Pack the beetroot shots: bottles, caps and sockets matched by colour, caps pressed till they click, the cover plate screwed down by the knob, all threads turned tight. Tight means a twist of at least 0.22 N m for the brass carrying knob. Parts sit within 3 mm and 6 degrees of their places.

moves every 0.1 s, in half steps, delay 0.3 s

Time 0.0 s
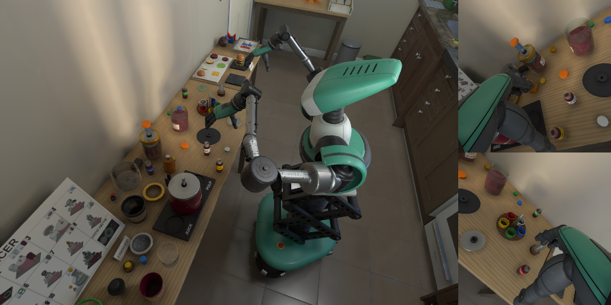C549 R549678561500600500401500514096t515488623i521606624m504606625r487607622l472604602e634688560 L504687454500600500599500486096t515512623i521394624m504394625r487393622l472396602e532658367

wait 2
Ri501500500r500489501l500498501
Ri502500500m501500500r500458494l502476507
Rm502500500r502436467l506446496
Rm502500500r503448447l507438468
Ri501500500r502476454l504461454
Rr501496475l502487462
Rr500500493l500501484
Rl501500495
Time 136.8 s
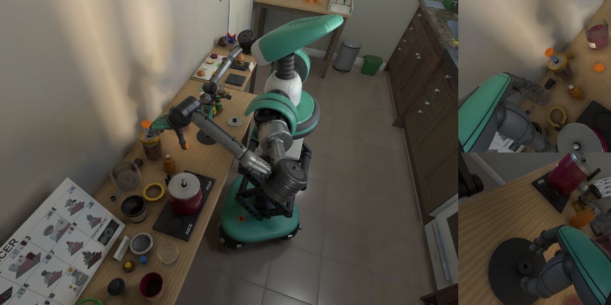C549 R486737499500600500485500401044t515517624i524577625m506577626r490540566l479539559e534655583 L460661406500600500578500438096t515512623i521394624m504394625r487393622l472396602e546640349

R500518500t500497500i500499500m500500501r500500501l500500501
R500506500
Rm500501500
Rt500501500i500498500m500497499
Rt500508500i500492500m500491499
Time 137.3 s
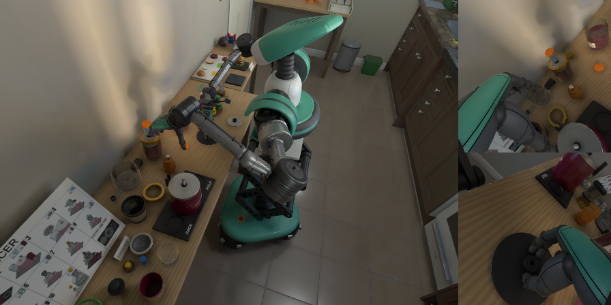C549 R486744499500600500485500401035t515523624i524574625m506573625r490540565l478539559e533659582 L460661406500600500578500438096t515512623i521394624m504394625r487393622l472396602e546640349

Rt500511500i500489500m500488500
Rt500510500i500489500m500489500
Rt500504500i500491500
Rt500505498i500500499m500499498r500500499l501500499
Rt501512496i499498498m500497497r500500497l501500497
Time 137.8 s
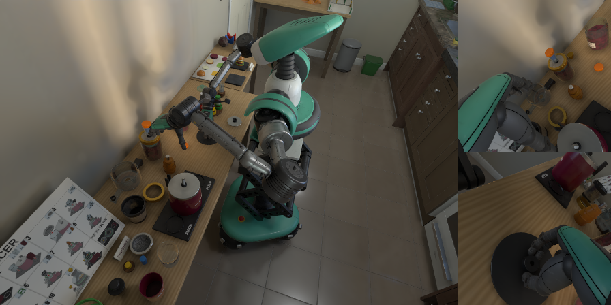C549 R486744499500600500485500401026t515526624i524568625m506567625r490540566l478539560e533659582 L460661405500600500578500438096t515512623i521394624m504394625r487393622l472396602e546640349

Rt502518495i499497498m500496497
R500496500t501515496i499494498m499493497r500500497
R500480500t501515496i499492498m499491497r500500497l501500497e501484503
R499462502e506476507
R501448509500502500500r500500497e514470512
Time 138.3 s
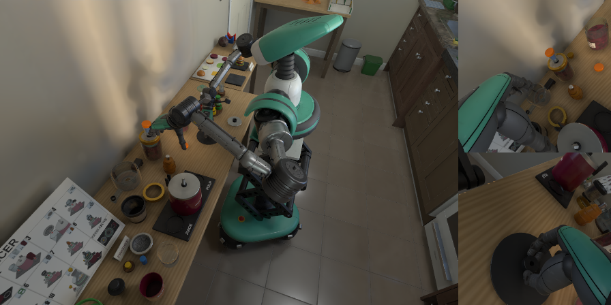C549 R486744499500600500485500401023t516528624i524566625m507566625r490540564l479539558e533659582 L460661406500600500578500438096t515512623i521394624m504394625r487393622l472396602e546640349

R501440520500506500500r500500497l500500498e523466518
R499436540500514500500
R498436562500522500500r500501497l500500498
R499432577500526500500
R499432582500526500500
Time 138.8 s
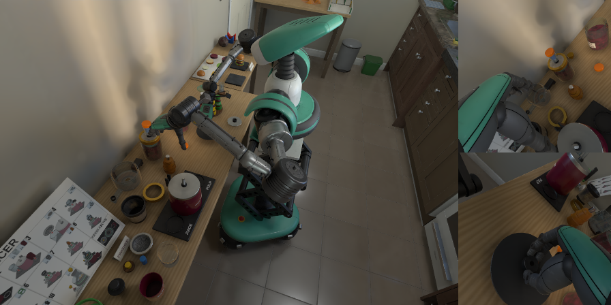C549 R486734501500600500483500401022t516528624i524565625m506565625r490540560l479539554e536652584 L460661405500600500578500438096t515512623i521394624m504394625r487393622l472396602e546640349

R498434584501528498500r500501499l500501499e576478531
R499440586501530498500e574478524
R498446590501530498500
R498454594500532500500r499501499l500501499
R498472599501534498500
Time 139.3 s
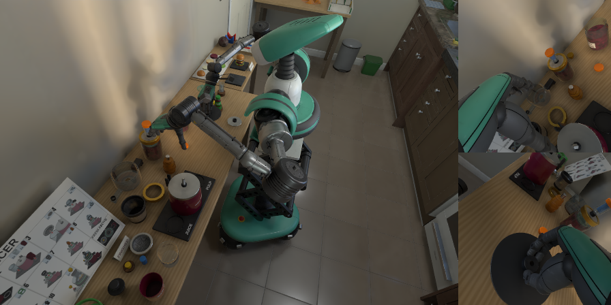C549 R485717520499600500462500408022t516528624i524565625m506565625r490541557l479540552e555646594 L460661406500600500578500438096t515512623i521394624m504394625r487393622l472396602e546640349

R498486601501534498500
R498500594501530498500i498492498r500502499l500501500
R498508579502526501500
R500516558502520501500
R500520537500514500500
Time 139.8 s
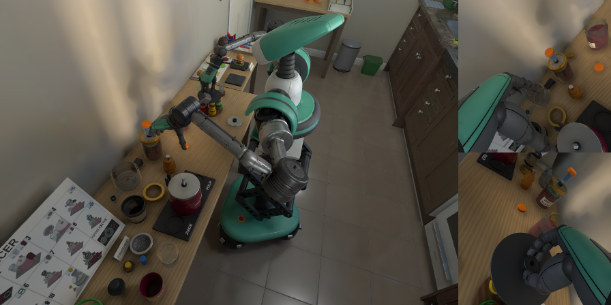C549 R485707545500600499437500423022t516528624i524565625m506565625r490542556l478541551e574646599 L460661406500600500578500438096t515512623i521394624m504394625r487393622l472396602e546639349

R499514519
hold
hold
hold
hold
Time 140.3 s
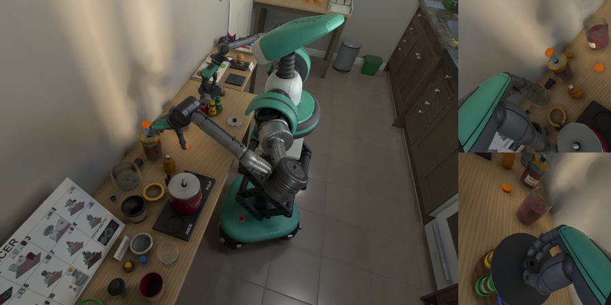C549 R485711559500600499425499434022t516528624i523565625m505565625r490543556l478542551e581649599 L460661406500600500578500438096t515512623i521394624m504394625r487393622l472396602e546639349

R500506500
R500514500
R502522501
R500524500
R500526500
R500526500
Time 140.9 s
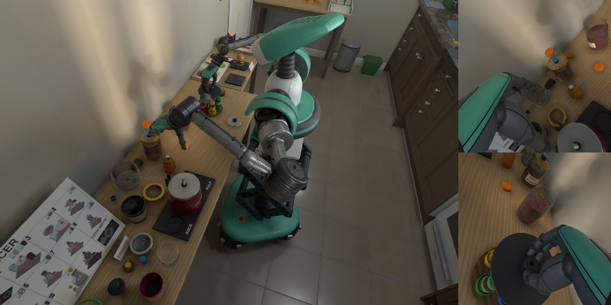C549 R485712559500600500425500434022t516528624i523565625m505565625r490543556l478542551e580649599 L460661406500600500578500438096t515512623i521394624m504394625r487393622l472396602e546639349

R500522500
R500516500
hold
R500502500
Rt500515496m501493498
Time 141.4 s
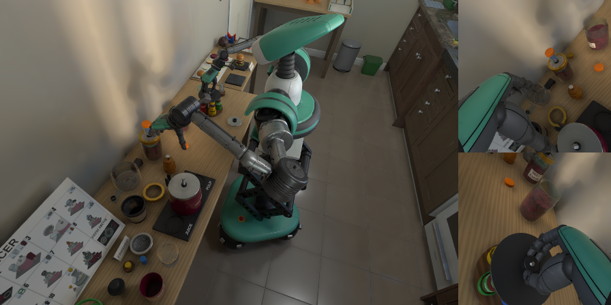C549 R485719559500600500425500434022t515528624i523565625m505565625r490543556l478542551e579650599 L460661406500600500578500438096t515512623i521394624m504394625r487393622l472396602e546639349

hold
Rt500511497i499494498m500494498
Rt500504499i500498499m499498499
Rt501500500i500501500m499500500
Rt501499500i500502500m500501500
